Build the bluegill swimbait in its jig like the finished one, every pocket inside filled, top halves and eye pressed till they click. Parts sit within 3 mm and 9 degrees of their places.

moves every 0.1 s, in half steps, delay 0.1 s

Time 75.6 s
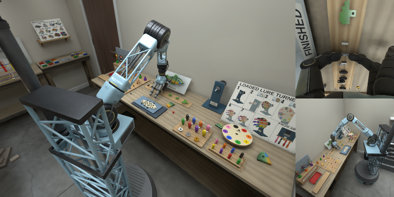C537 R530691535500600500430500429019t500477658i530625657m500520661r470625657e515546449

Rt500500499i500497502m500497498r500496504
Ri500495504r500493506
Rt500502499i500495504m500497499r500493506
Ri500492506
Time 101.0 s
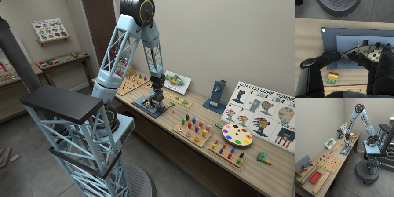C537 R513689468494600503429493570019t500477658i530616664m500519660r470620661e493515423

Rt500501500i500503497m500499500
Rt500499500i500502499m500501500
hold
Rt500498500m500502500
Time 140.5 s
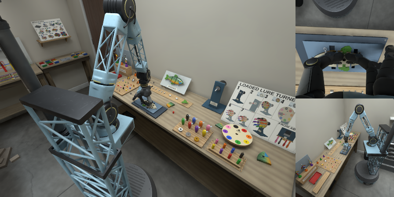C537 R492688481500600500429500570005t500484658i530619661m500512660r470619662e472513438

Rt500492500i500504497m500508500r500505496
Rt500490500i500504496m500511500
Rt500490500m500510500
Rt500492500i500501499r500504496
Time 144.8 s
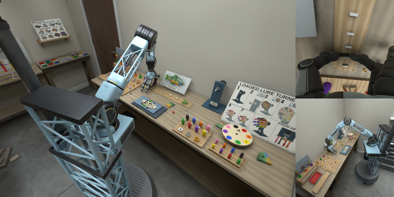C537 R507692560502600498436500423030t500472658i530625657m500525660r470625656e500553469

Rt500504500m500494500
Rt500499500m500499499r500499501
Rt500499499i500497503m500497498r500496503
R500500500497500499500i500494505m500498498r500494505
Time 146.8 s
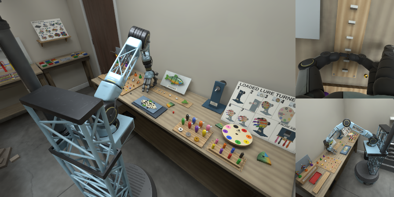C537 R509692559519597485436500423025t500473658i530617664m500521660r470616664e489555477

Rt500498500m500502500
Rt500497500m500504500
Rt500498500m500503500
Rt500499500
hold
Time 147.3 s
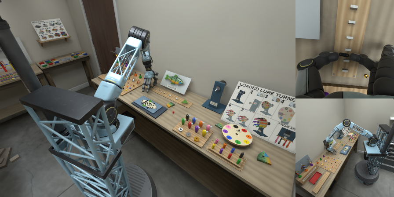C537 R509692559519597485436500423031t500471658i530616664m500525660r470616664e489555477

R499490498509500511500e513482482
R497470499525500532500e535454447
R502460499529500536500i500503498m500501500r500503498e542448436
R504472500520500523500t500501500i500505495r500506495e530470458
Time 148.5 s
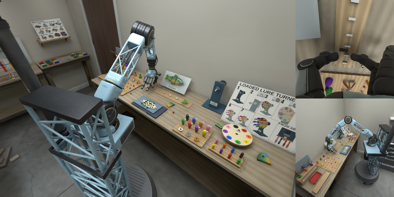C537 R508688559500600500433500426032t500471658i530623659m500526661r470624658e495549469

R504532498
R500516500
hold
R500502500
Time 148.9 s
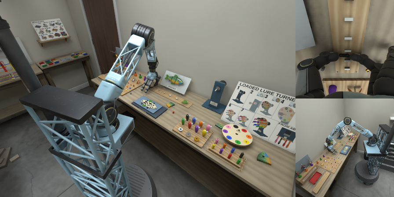C537 R509694559500600500427500432031t500471658i530625657m500526660r470624658e495551470

hold
Rm500501500
R500500500t500502500m500498500
Rt500505500m500495500
hold
Rt500504500m500495500
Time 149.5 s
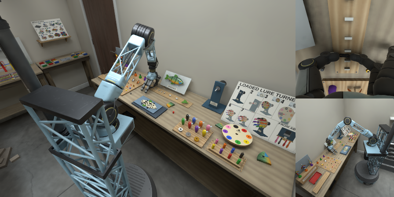C537 R509694559500600500427500432025t500475658i530625657m500522660r470624658e495551470

Rt500498500m500499500
Rt500500499i500497503m500497498r500499501
Ri500493506r500496503
Rt500502499i500493506m500497499r500495504
Ri500495504r500496504
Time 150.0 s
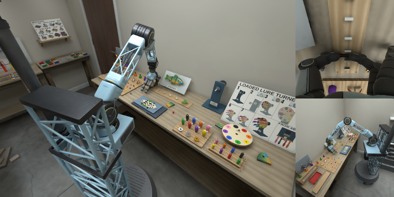C537 R509694559500600500427500432024t500474658i530620661m500521659r470621660e495551470

Ri500495504r500493505
Ri500495503r500495504
Ri500496503r500499501
R499492494500504500500i500497502
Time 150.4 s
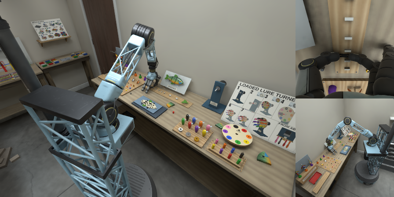C537 R509694559500600500427500432024t500474658i530614666m500521660r470612667e495551470

R498476483500508500500i500497502
R494468460500522500500
R490472432500544500500
R485486408500562500500
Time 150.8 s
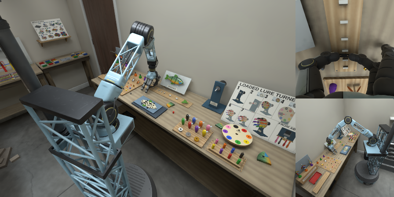C537 R508689553500600500420500440024t500474658i530611668m500521660r470616664e493543465

R484494397500574500500
R484502397498574501500
R485506403498564501500
R487508427498544501500
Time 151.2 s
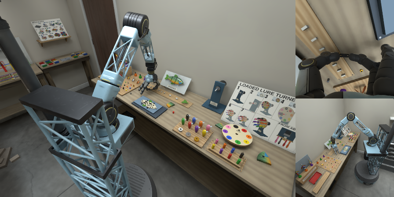C537 R505689533500600501401500485024t500474658i530611668m500521660r470617664e485532458

R493504463498522501500
hold
R501500502
hold
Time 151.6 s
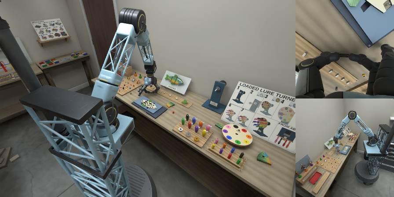C537 R504690526500600501400500500024t500474658i530611668m500521660r470617664e484530457

R499496498500504500500
R498482483500528500500e473482492
R496468468501556497500e454466480
R494464456503578496500e444460478
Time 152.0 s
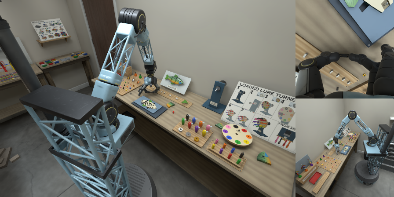C537 R504687524500600501401500513024t500474658i530611668m500521660r470617664e479526455

R494474453501590497500e443466484
R496482456501596497500e441474492
R496488459501598497500e441480496
R495490462500598496500
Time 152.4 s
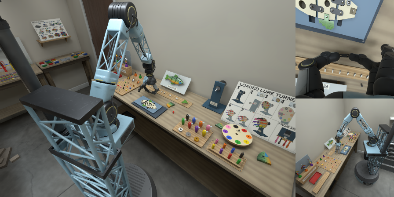C537 R503682515503600502428501569024t500474658i530611668m500521660r470617664e468520452

R496490463498596496500
R494492464498596496500
R497494465498598496500
R497496465498598496500
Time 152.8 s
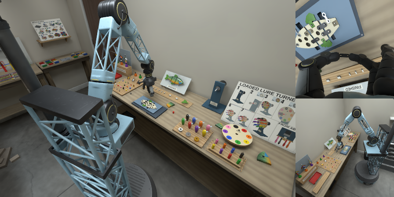C537 R502681508505600499488502599024t500474658i530611668m500521660r470617664e457518453

R496496468496598497500
R495496466496596497500
R497498465496596497500
R497500465496598497500e456510520
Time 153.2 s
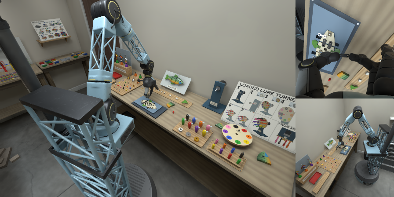C537 R501680501504600494554503584024t500474658i530611668m500521660r470617664e448519455

R497500465495598498500
R497500465495598498500
R498500463496596500500
R498502460496596500500
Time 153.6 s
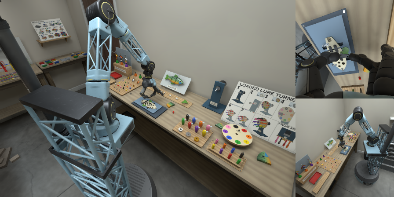C537 R500680494499600490595504530024t500474658i530611668m500521660r470617664e442521459

R497504461496596502500
R496508456496596502500
R497514454496594502500e493510513
R497524458496578502500e499516519
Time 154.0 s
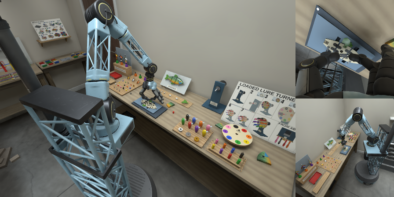C537 R500681485491599491593505463024t500474658i530611668m500521660r470617664e440522461

R496532468498558501500e506518519
R498524480500530500500e508510514
R500508491500512500500e503504505
hold
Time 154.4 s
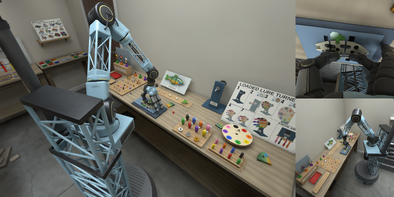C537 R499686480488599494574505433024t500474658i530611668m500521660r470617664e441525464

hold
R502500499500498500500
hold
R500500500
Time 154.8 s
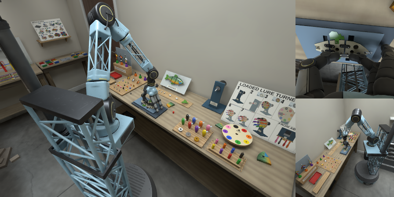C537 R499686479488599494574505433024t500474658i530611668m500521660r470617664e441525464

R501500502
R501502502500504500500t500501500i500502499r500501499
R501504502i500503498m500498500r500502498
R499506498i500504497r500503498
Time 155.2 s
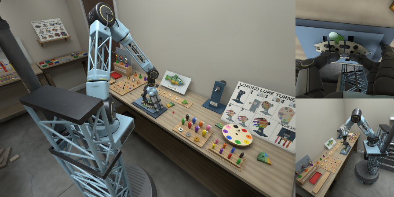C537 R499686480488599494573505432024t500474658i530612667m500521660r470616665e441525464

R498506496i500504497m500499500r500504496
R495508496i500504497r500505496
R495508496m500499499r500502498
R496506497i500503498
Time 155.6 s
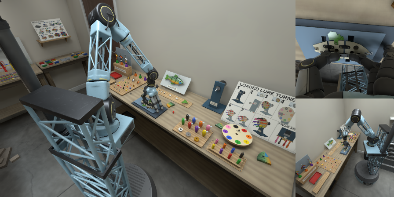C537 R498688479488599494573505432024t500474658i530617663m500521660r470620661e442526465

R500504500
hold
Ri500501499
hold
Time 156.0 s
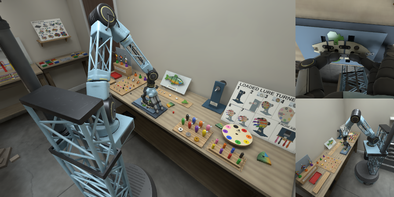C537 R498688479488599494573505432024t500474658i530619662m500521660r470619661e442526465

hold
Rt500501500
Rt500500501i500499501m500499500
Rt500499500m500501500
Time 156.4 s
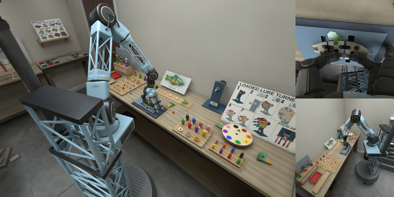C537 R498688479488599494573505432024t500474658i530620661m500521660r470619661e442526465

hold
Rt500498499i500501500m500503500
Rt500495500i500503497m500506500r500503498
Rt500492500i500504496m500509500r500504497
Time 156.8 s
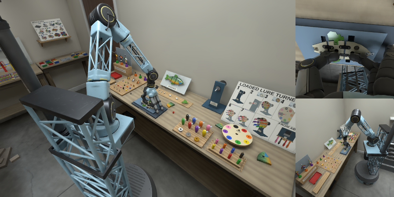C537 R498688479488599494573505432029t500472658i530620661m500524660r470620661e442526465

Rt500492500i500505496m500509500r500504497
Ri500505496
Ri500505496m500504500r500501499
R499500498t500497501i500504496m500503500
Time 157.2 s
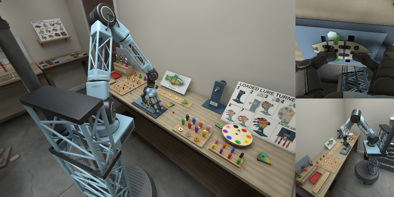C537 R498688479488599494573505432044t500465657i530623659m500532660r470623659e442526465

Ri500502498r500502498
R509490500i500503497m500502501
R525474504502502499500t500498501
R557464508501502497500t500499500m500499500r500503497
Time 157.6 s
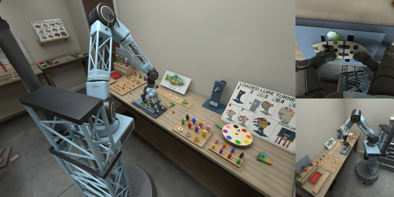C537 R500686479488599495573505432048t500463658i530622659m500534660r470623659e442525464

R590470510501500497500t500501500m500499500
R618482515502500495500
R632492516503502494500e562532530
R636496514503502494500
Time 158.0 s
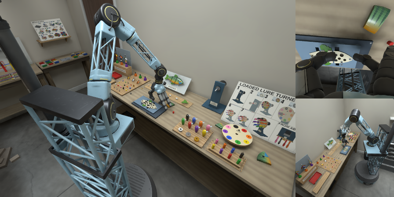C537 R522681482491600496573504431047t500464658i530622659m500534660r470622659e452528466

R636500514503502494500
R638504515502502492500
R638506515504502491500
R637510516504500491500e578552521
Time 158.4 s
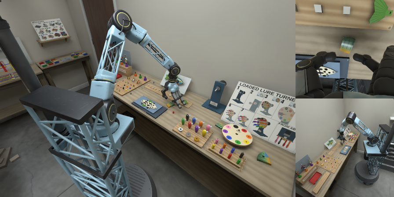C537 R550682485495600498572502431046t500464658i530622659m500534660r470622659e467537472

R634514515505500493500e579556518
R622514515503502494500
R605512513503502494500
R574508509
